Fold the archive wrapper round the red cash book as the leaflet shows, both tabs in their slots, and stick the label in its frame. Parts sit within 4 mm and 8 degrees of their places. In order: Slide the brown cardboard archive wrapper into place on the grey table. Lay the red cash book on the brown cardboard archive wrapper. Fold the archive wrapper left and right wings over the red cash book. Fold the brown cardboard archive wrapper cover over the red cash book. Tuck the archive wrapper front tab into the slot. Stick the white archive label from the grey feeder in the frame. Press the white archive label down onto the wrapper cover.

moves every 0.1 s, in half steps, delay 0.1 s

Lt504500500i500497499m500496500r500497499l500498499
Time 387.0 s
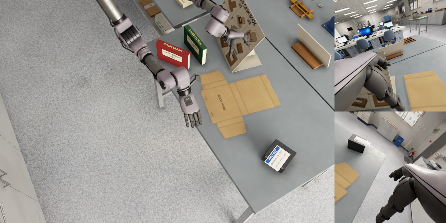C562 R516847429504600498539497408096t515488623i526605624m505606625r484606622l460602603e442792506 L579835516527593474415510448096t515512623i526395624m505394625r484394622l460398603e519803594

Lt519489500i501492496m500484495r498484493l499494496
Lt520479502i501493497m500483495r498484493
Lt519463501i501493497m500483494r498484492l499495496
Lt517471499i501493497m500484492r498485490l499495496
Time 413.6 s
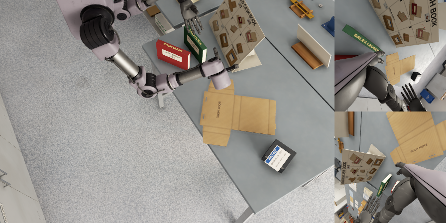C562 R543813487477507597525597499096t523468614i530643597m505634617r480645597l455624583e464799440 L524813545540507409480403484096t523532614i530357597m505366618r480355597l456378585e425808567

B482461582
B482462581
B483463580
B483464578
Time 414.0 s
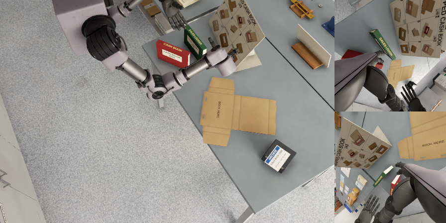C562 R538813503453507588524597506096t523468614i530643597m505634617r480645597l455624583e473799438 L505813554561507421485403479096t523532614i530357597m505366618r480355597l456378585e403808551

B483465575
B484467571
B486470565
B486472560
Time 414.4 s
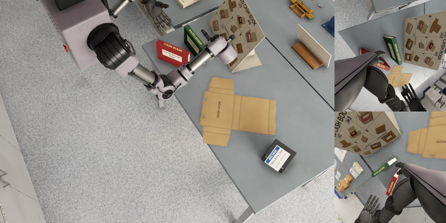C562 R530813515435507576523597511096t523468614i530643597m505634617r480645597l455624583e481799438 L486813557577507437490403477096t523532614i530357597m505366618r480355597l456378585e387808532

B487475555
B489478550
B490480545
B491482537
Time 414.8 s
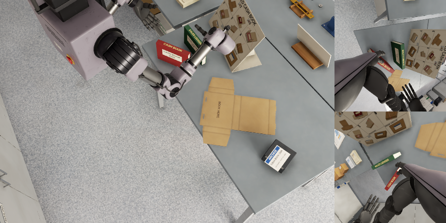C562 R522813523424507564521597514096t523468614i530643597m505634617r480645597l455624583e487799439 L473813558587507450494403475096t523532614i530357597m505366618r480355597l456378585e379808515

B492486530
B494490523
B496493517
B498496510
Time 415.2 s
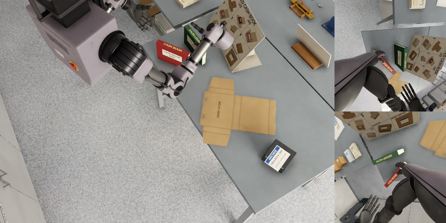C562 R518813527418507558519597516096t523468614i530643597m505634617r480645597l455624583e490799440 L465813557590507458496403475096t523532614i530357597m505366618r480355597l456378585e375808506

hold
hold
hold
hold
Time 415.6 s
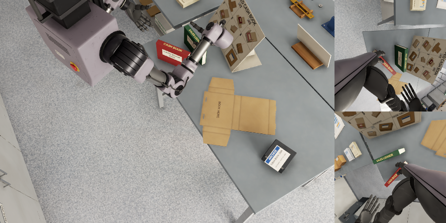C562 R518813527418507557519597516096t523468614i530643597m505634617r480645597l455624583e491799440 L465813557591507459496403475096t523532614i530357597m505366618r480355597l456378585e375808504

R500504500 L500504500
R500516500e500516500 L500516500e500516500
R500532500e500534500 L500532500e500534500
R500546500e500544500 L499546498e500544500
R500550500e498544501 L500550500e499542498
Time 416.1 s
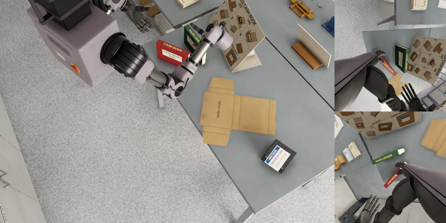C562 R518817527418507557519597516096t523468614i530643597m505634617r480645597l455624583e491803440 L465817557591507459496403475096t523532614i530357597m505366618r480355597l456378585e374812504

R500550500e498542501 L500550500e499542498
R500538500e500540500 L500540500e500540500
R500524500e502536499 L500524500e501538504
hold
